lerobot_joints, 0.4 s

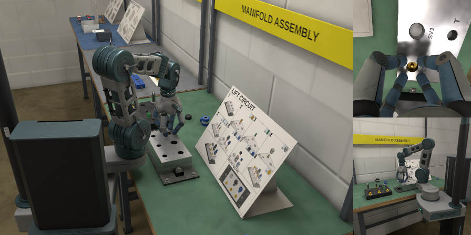R joints 84 -44 -18 136 0 62 -107, 247 -307 984, 0 0 -100, 39 92 0, 33, tips 0 -26 158, 26 0 158, 0 26 158, -26 0 158. Torso joints 577. Base. Camera -922 -248 1701, 87 -7 -49, -7 -100 1
{"j1.pos": 84.0, "j2.pos": -44.0, "j3.pos": -18.1, "j4.pos": 136.3, "j5.pos": -0.1, "j6.pos": 61.9, "j7.pos": -107.1, "grip.pos": 20, "thumb_x.pos": 0.0, "thumb_y.pos": -26.0, "thumb_z.pos": 157.8, "index_x.pos": 25.6, "index_y.pos": 0.0, "index_z.pos": 157.8, "middle_x.pos": 0.0, "middle_y.pos": 25.7, "middle_z.pos": 157.8, "ring_x.pos": -25.7, "ring_y.pos": 0.0, "ring_z.pos": 157.8, "t1.pos": 577.3, "forward.pos": 0.0, "left.pos": 0.0, "turn_left.pos": 0.0}

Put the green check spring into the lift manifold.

{"j1.pos": 80.6, "j2.pos": -44.1, "j3.pos": -18.1, "j4.pos": 133.2, "j5.pos": -0.1, "j6.pos": 65.1, "j7.pos": -103.5, "grip.pos": 20, "thumb_x.pos": 0.0, "thumb_y.pos": -26.7, "thumb_z.pos": 157.9, "index_x.pos": 26.0, "index_y.pos": 0.0, "index_z.pos": 157.8, "middle_x.pos": 0.0, "middle_y.pos": 26.3, "middle_z.pos": 157.9, "ring_x.pos": -26.3, "ring_y.pos": 0.0, "ring_z.pos": 157.8, "t1.pos": 577.3, "forward.pos": -0.1, "left.pos": 0.0, "turn_left.pos": 0.0}
